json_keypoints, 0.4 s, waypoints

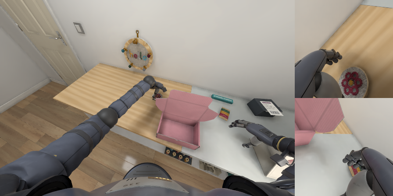R 307 -471 117, 17 4 -98, 96 23 17, 82, tips 15 -2 124, 21 95 126, 4 95 125, -12 96 121, -28 95 107. L 663 -85 47, 1 -1 -100, -81 59 -2, 96, tips 15 19 119, 21 -112 120, 4 -113 122, -12 -114 118, -28 -110 98. Base. Head 0 50. Camera 127 0 632, 64 0 -77, 0 -100 0
{"right": {"points": [286.6, -475.9, 235.5, 258.3, -483.3, 108.5, 355.9, -459.5, 126.3], "thumb": [15.1, -1.6, 124.0], "index": [20.9, 95.4, 125.7], "middle": [4.1, 95.4, 125.2], "ring": [-12.3, 96.5, 121.4], "little": [-27.6, 95.2, 106.9]}, "left": {"points": [661.5, -83.9, 167.2, 616.4, -51.2, 46.1, 709.9, -119.7, 48.3], "thumb": [15.0, 19.1, 118.9], "index": [21.1, -112.4, 119.9], "middle": [4.2, -112.7, 122.0], "ring": [-12.4, -113.7, 117.6], "little": [-27.9, -110.2, 98.2]}, "base": [0.0, 0.0, 0.000], "head": [0.001, 0.873]}

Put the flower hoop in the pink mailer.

{"right": {"points": [286.5, -475.8, 235.6, 258.2, -483.2, 108.5, 355.9, -459.3, 126.4], "index": [20.8, 95.5, 125.7], "middle": [4.0, 95.6, 125.2], "ring": [-12.4, 96.3, 121.5], "little": [-27.8, 96.9, 107.1]}, "left": {"points": [660.6, -85.6, 134.2, 615.3, -53.1, 13.1, 709.3, -120.9, 15.2], "thumb": [14.8, 18.4, 119.0], "index": [21.0, -113.0, 120.4], "ring": [-12.3, -113.3, 118.2], "little": [-28.3, -111.5, 97.1]}, "base": [0.3, 0.0, 0.000], "head": [0.003, 0.872]}
